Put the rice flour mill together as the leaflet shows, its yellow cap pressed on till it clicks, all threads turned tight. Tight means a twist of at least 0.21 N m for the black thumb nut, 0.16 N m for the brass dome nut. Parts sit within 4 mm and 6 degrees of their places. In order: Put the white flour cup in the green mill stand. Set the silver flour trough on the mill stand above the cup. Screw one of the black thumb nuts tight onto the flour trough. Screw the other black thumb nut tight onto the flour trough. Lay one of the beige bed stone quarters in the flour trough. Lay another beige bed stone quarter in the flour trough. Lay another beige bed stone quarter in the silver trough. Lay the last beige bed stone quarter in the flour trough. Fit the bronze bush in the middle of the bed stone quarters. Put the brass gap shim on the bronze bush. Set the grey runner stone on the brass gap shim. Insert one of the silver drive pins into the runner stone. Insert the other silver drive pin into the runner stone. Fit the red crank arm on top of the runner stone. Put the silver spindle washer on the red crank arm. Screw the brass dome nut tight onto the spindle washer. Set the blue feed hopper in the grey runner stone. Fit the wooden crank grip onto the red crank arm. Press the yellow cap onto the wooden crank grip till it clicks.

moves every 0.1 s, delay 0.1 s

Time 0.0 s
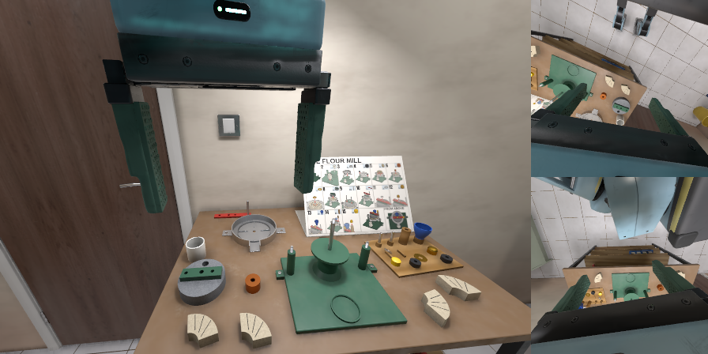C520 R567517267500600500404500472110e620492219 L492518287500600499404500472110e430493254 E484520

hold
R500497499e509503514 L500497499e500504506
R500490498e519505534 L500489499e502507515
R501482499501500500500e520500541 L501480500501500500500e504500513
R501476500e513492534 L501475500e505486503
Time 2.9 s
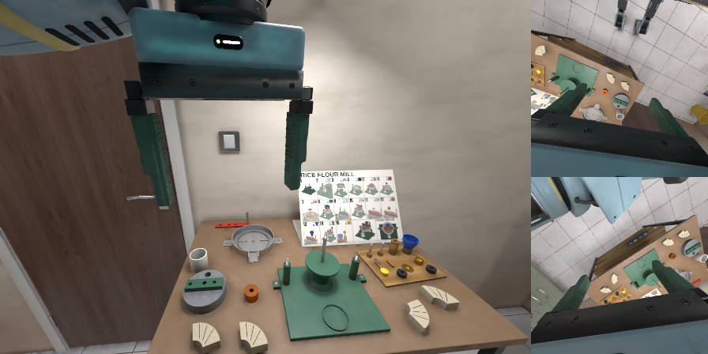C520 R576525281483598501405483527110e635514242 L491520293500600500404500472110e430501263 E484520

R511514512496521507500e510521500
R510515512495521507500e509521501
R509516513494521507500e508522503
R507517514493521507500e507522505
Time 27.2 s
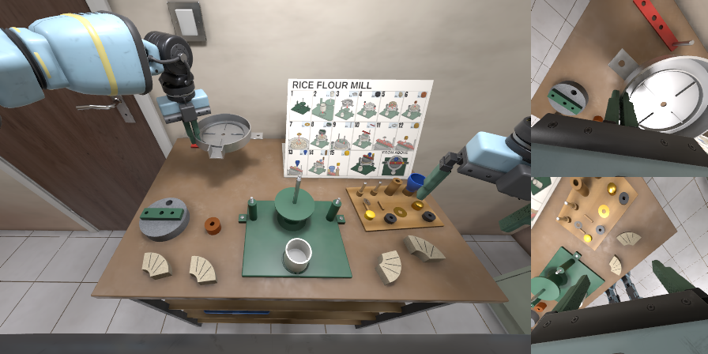C547 R584572297501600500586499449110e640528245 L448581363498600500587502549004e412519295 E500547

L500453498
L499458492
L497463478
L495472462
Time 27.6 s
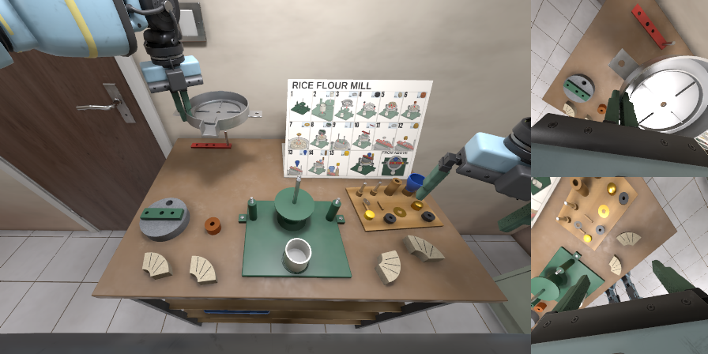C547 R584572298501600500586499449110e640528245 L447563360499600500587501549004e414511292 E500547

L496486451
L501499446
L517507449
L534508454e492498493
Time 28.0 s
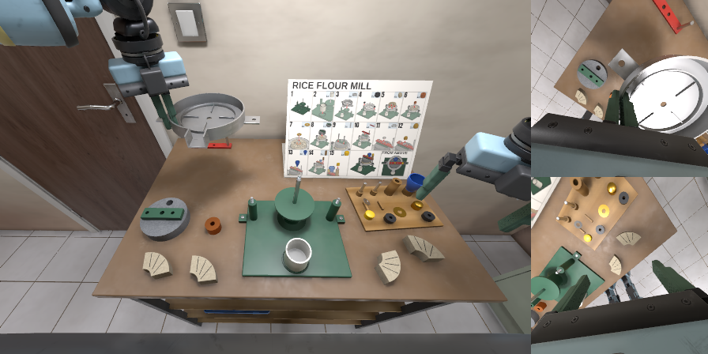C547 R584572298501600500586499449110e640528245 L447559339498600500587501549004e400503282 E500547

L548507462
L555507469499500498500
L558506472
L557508473
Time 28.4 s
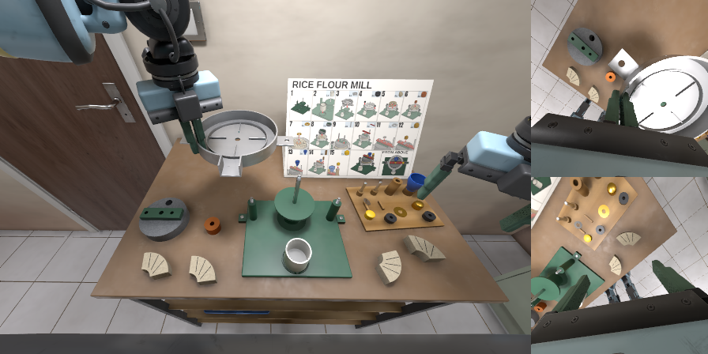C547 R584572297501600500586499449110e640528245 L468561324499600499587501550004e402500282 E500547

L556507474
L555506474e540491507
L544507479
L530508485
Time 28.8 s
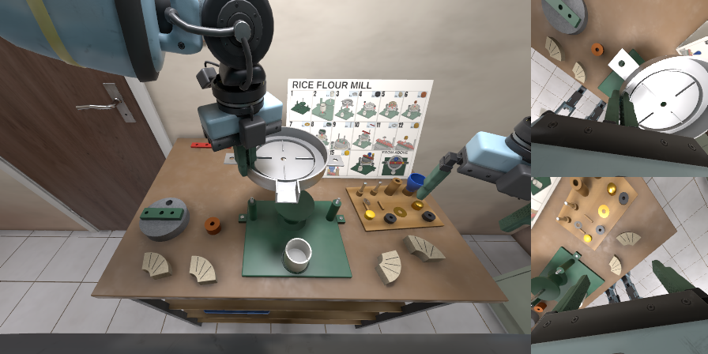C547 R584572298501600500586499448110e640528245 L492565313499600499587502549004e419498286 E500547

L515509493500499499500
L506506498
L501503500
hold
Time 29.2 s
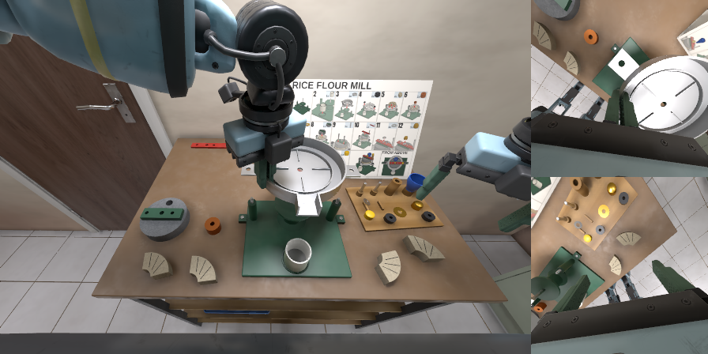C547 R584572298501600500586499449110e640528245 L498568310499600499586502550004e427497288 E500547

L500499500501500498500
hold
hold
hold
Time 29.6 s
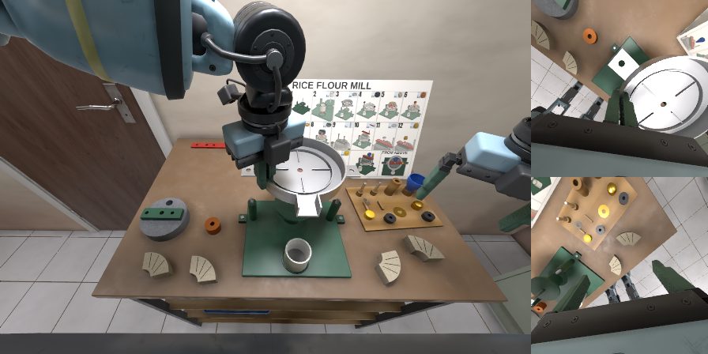C547 R584572298501600500586499449110e640528245 L498569310500600499587500550004e426498288 E500547

L501502501501500499500
L501505502
L501507501501501499500
L500506500
L500503500501500499500
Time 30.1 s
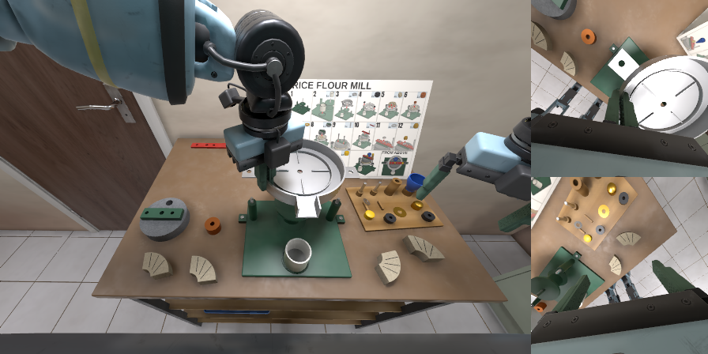C547 R584572298501600500586499448110e640528245 L498571310500600500587500550004e426499288 E500547

hold
hold
hold
L500500500
L500502500
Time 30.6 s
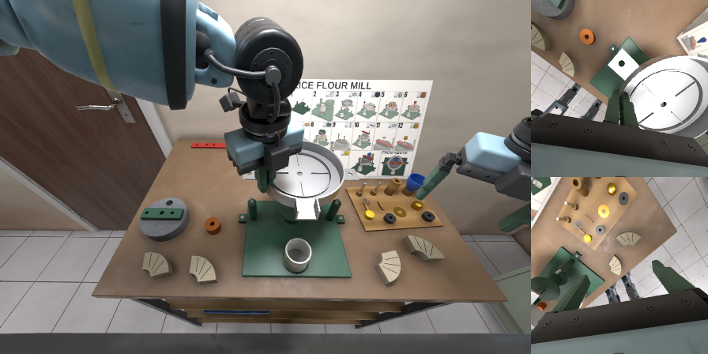C547 R584572298501600500586499449110e640528245 L498572310500600501587500550004e426499289 E500547

L500504500
L500504500
L501503500
L501503500
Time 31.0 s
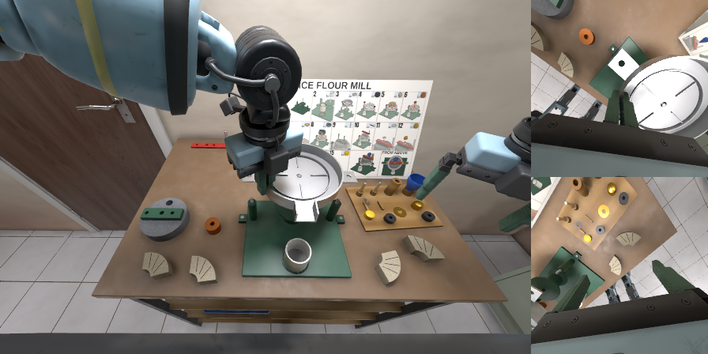C547 R584572298501600500586499449110e640528245 L498574310500600501587500550004e426500289 E500547

L501503500
L500503499
L500503500
L500503500
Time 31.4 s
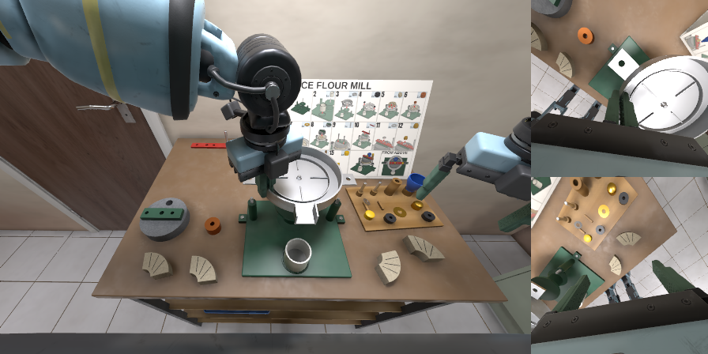C547 R584572298501600500586499449110e640528245 L498576310500600501587500550004e427500290 E500547

L500502500
hold
hold
hold
L501507500
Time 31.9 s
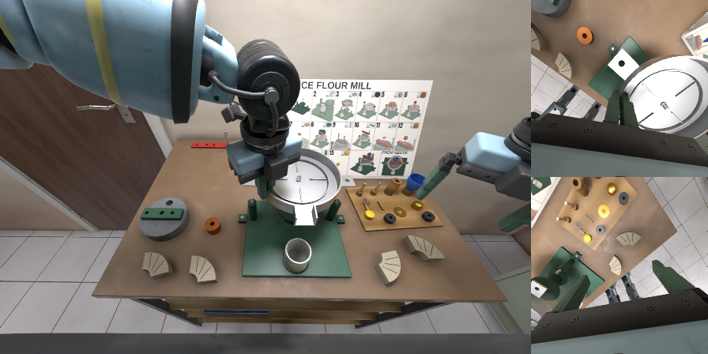C547 R584572298501600500586499449110e640528245 L498577310500600501587500550004e427501290 E500547

L501516500
L500521500
L500521500
L500521500
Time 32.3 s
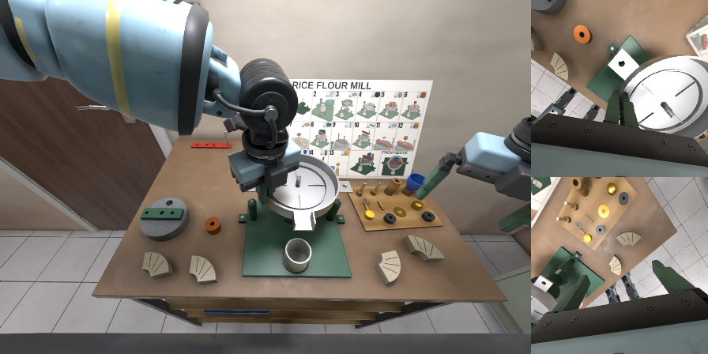C547 R584572298501600500586499449110e640528245 L498583310500600501587500550004e427503291 E500547

L500520500
L501520500
L501518500
L500513500e504504502
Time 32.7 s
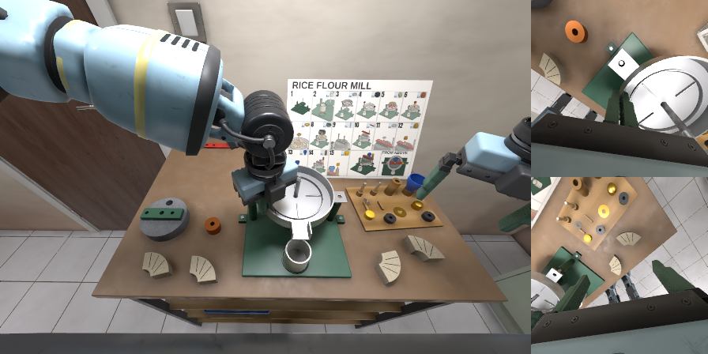C547 R584572298501600500586499449110e640528245 L498592310500600501587500550004e429508294 E500547

L500507500
L500502500
L500500500
hold
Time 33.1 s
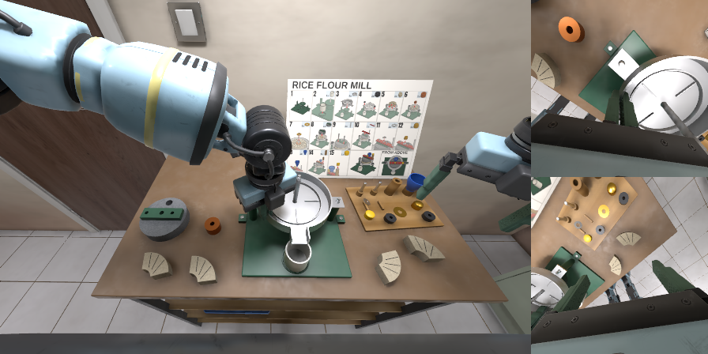C547 R584572298501600500586499449110e640528245 L498597310500600501587500550004e430509295 E500547

hold
L500500500500500500511
hold
hold
hold
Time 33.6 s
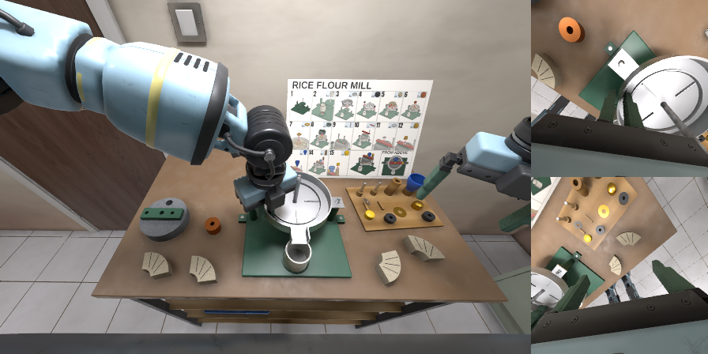C547 R584572298501600500586499449110e640528245 L498597310500600501587500550015e430509295 E500547

hold
hold
R500507508500489500487 L500490500
R499516516500477500471 L499480500
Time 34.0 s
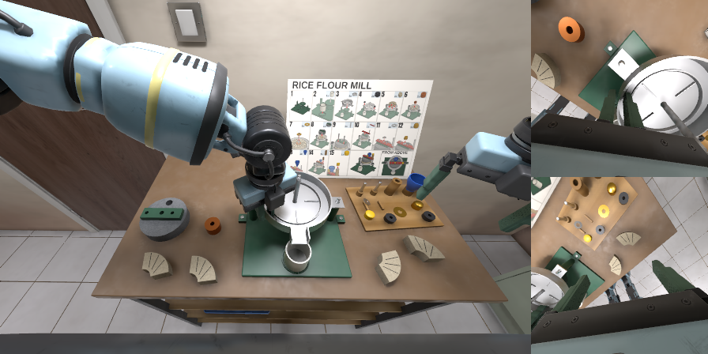C547 R584572298501600500587499450110e640528245 L498596310500600501587500550015e430509295 E500547

R499521520501471500500 L491473499
R499522522501467500475 L480471497
R499522523500466500500 L464477495
R499523523500466500482 L450485493499499500500
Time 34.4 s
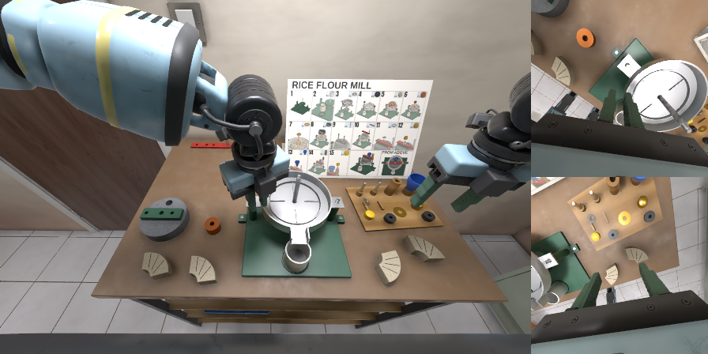C547 R583582307501600500600499494065e638529250 L492585309500600501587499550015e424504291 E500547

R498523523501466500500e493501516 L443489493e446494478
R498522522501467500491e492500516 L441489493e444499474
R500519517501474500500 L442489492e441511474
R500517511501483500500 L442489492e442519472
